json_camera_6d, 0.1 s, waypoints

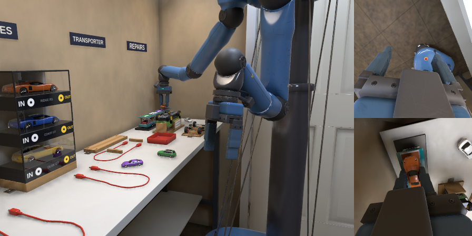R -84 -90 1819, 1 98 18, 93 6 -35, 31. L 110 82 699, -11 99 6, -41 -10 91, 94. Base. Camera 356, -1 -98 -19
{"right": {"position": [-0.084, -0.090, 1.819], "rotation": [0.358, -0.173, 0.918, 0.934, 0.058, -0.353], "gripper": 0.031}, "left": {"position": [0.110, 0.082, 0.699], "rotation": [-0.905, -0.076, -0.418, -0.410, -0.097, 0.907], "gripper": 0.094}, "base": [0.000, 0.000, 0.000]}

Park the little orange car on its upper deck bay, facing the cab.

{"right": {"position": [-0.084, -0.080, 1.821], "rotation": [0.347, -0.177, 0.921, 0.938, 0.058, -0.342], "gripper": 0.023}, "left": {"position": [0.109, 0.083, 0.698], "rotation": [-0.908, -0.072, -0.413, -0.406, -0.098, 0.909], "gripper": 0.094}, "base": [0.001, 0.001, 0.000]}
